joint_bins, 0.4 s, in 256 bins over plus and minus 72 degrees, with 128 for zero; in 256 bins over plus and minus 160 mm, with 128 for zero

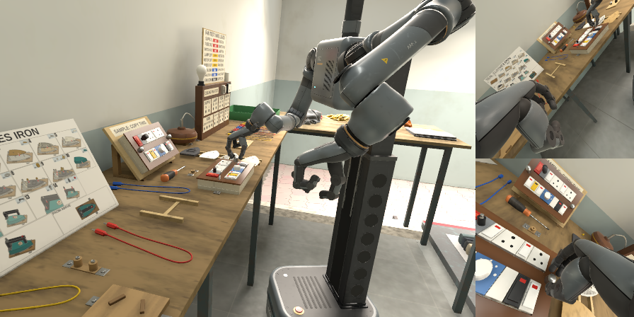R joints 7 24 -55 115 -18 -96 85, 438 -89 73, -1 -1 -100, 88 -48 0, 20, tips 16 27 123, 25 63 124, 6 64 124, -13 42 58. L joints 52 118 -90 87 164 -54 -94, 348 608 201, 0 -1 -100, -77 64 -1, 11, tips 17 -27 108, 26 -66 109, 6 -44 75, -13 -40 67. Torso joints 759. Base. Camera 581 1189 463, -11 -95 -30, -99 10 6

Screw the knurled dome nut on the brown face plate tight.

136 169 126 145 171 188 68 60 129 128 128 128 127 128 128 128 128 128 127 132 128 128 128 127 128 128 128 29 128 128 128 128 128 128 128 128 128 128 128 128 128 128 128 128
